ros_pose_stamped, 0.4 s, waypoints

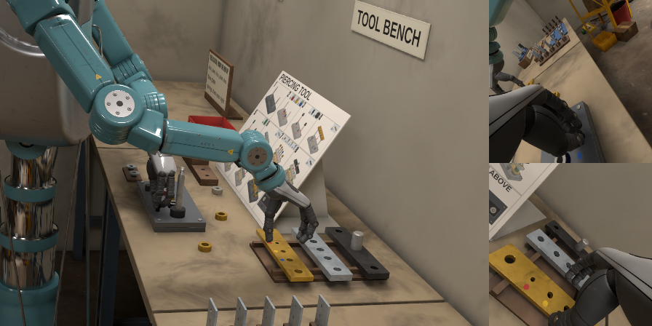R 595 -321 891, 0 0 -100, 97 23 0, 57, tips 15 11 125, 24 83 125, 6 83 125. L 317 -131 871, 0 0 -100, -47 88 0, 7, tips 15 -34 124, 24 -55 125, 6 -58 125. Base. Camera 325 -1789 1520, 10 95 -31, 99 -7 12
right_pose: {position: {x: 0.5951, y: -0.3214, z: 0.8913}, orientation: {x: -0.621, y: -0.784, z: 0.001, w: 0.001}}
right_gripper: {position: 0.0574}
right_thumb: {thumb_x: 0.0150, thumb_y: 0.0107, thumb_z: 0.1245}
right_index: {index_x: 0.0239, index_y: 0.0828, index_z: 0.1253}
right_middle: {middle_x: 0.0064, middle_y: 0.0832, middle_z: 0.1251}
left_pose: {position: {x: 0.3170, y: -0.1307, z: 0.8713}, orientation: {x: 0.241, y: -0.971, z: 0.001, w: 0.001}}
left_gripper: {position: 0.0071}
left_thumb: {thumb_x: 0.0153, thumb_y: -0.0344, thumb_z: 0.1241}
left_index: {index_x: 0.0237, index_y: -0.0552, index_z: 0.1253}
left_middle: {middle_x: 0.0059, middle_y: -0.0580, middle_z: 0.1250}
base: {forward: 0.0000, left: 0.0000, turn_left: 0.000}

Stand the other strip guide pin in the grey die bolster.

right_pose: {position: {x: 0.5954, y: -0.3214, z: 0.8912}, orientation: {x: -0.621, y: -0.784, z: 0.001, w: 0.001}}
right_gripper: {position: 0.0581}
right_thumb: {thumb_x: 0.0146, thumb_y: 0.0099, thumb_z: 0.1245}
right_index: {index_x: 0.0239, index_y: 0.0830, index_z: 0.1253}
right_middle: {middle_x: 0.0063, middle_y: 0.0834, middle_z: 0.1251}
left_pose: {position: {x: 0.3175, y: -0.1298, z: 0.8693}, orientation: {x: 0.241, y: -0.971, z: -0.001, w: 0.001}}
left_gripper: {position: 0.0115}
left_thumb: {thumb_x: 0.0151, thumb_y: -0.0323, thumb_z: 0.1242}
left_index: {index_x: 0.0238, index_y: -0.0574, index_z: 0.1250}
left_middle: {middle_x: 0.0059, middle_y: -0.0601, middle_z: 0.1248}
base: {forward: -0.0001, left: -0.0001, turn_left: 0.000}
